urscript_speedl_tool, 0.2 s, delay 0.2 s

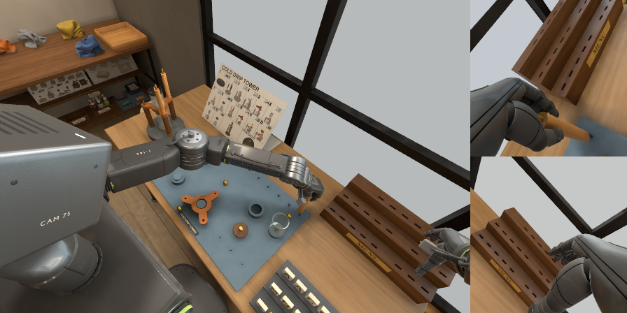R 428 485 128, 0 100 0, 66 0 75, 81, tips 13 -10 103, 18 89 104, 3 90 105, -11 90 102, -24 88 86. L 274 673 355, 0 100 0, -98 0 -21, 13, tips 13 -24 104, 20 -50 105, 5 -50 106, -8 -33 50, -18 -33 45. Base. Camera 820, 2 78 62, 100 -3 0

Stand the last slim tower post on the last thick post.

speedl(in_tool([0.000, 0.000, 0.000, 0.00, 0.00, 0.00]), a=5) # right
rq_move(0) # right
set_thumb([0.000, 0.000, 0.000]) # right
set_index([0.000, 0.000, 0.000]) # right
set_middle([0.000, 0.000, 0.000]) # right
set_ring([0.000, 0.000, 0.000]) # right
set_little([0.000, 0.000, 0.000]) # right
speedl(in_tool([-0.184, 0.093, -0.124, 0.00, -0.01, -0.24]), a=5) # left
rq_move(255) # left
set_thumb([0.000, -0.014, -0.003]) # left
set_index([-0.003, 0.005, -0.002]) # left
set_middle([0.001, 0.006, -0.003]) # left
set_ring([0.000, 0.000, 0.000]) # left
set_little([-0.002, -0.005, -0.005]) # left
set_base([0.000, 0.000, 0.00])
